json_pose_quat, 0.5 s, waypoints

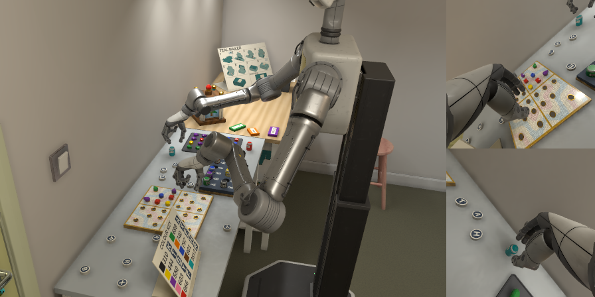R 676 -289 84, -1 0 -100, 94 34 -1, 38, tips 14 23 134, 25 77 135, 7 78 135, -11 44 71. L 485 157 141, 1 -1 -100, -98 18 -1, 37, tips 14 -24 134, 26 -78 135, 7 -78 135, -11 -44 71. Base. Camera 159 1407 990, 14 -87 -47, -98 -19 4
{"right": {"position": [0.676, -0.289, 0.084], "rotation": [0.003, -0.574, -0.819, 0.003], "gripper": 0.038, "thumb": [0.014, 0.023, 0.134], "index": [0.025, 0.077, 0.135], "middle": [0.007, 0.078, 0.135], "ring": [-0.011, 0.044, 0.071]}, "left": {"position": [0.485, 0.157, 0.141], "rotation": [0.000, 0.640, -0.768, 0.004], "gripper": 0.037, "thumb": [0.014, -0.024, 0.134], "index": [0.026, -0.078, 0.135], "middle": [0.007, -0.078, 0.135], "ring": [-0.011, -0.044, 0.071]}, "base": [0.000, 0.000, 0.000]}

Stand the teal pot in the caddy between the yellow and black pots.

{"right": {"position": [0.690, -0.293, 0.079], "rotation": [-0.001, -0.575, -0.818, 0.002], "index": [0.025, 0.078, 0.135]}}
